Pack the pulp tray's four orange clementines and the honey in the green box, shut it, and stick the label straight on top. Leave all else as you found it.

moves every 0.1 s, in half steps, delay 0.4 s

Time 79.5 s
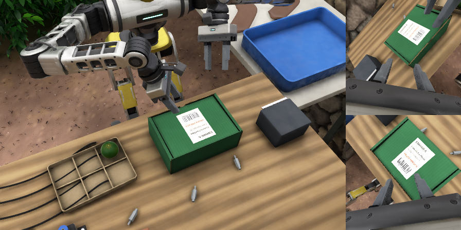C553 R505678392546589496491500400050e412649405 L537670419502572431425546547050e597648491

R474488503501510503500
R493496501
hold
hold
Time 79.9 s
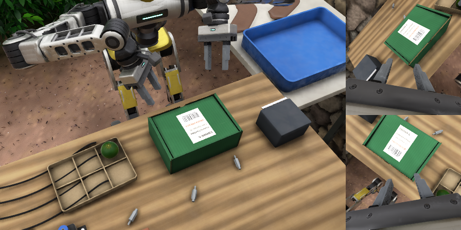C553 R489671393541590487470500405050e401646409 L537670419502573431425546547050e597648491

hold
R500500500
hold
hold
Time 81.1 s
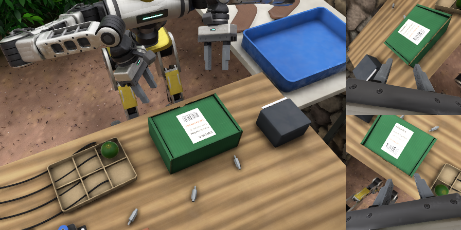C553 R487670393540591486467500405050e398645410 L537670419502573431425546547050e597648491

done
